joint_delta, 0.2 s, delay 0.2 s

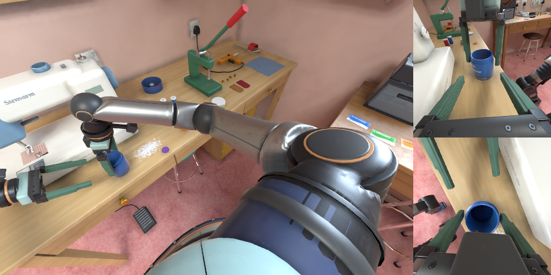R joints 64 11 -61 78 60 -94 -4, 508 -10 819, 9 17 -98, 87 -50 0, 80. L joints 73 28 -100 47 -15 73 -109, 525 73 823, -16 -92 -36, -99 17 -1, 80. Torso joints 269. Camera 95 -52 1283, 45 -43 -78, -69 -72 0

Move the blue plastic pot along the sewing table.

R546512535536538431516467
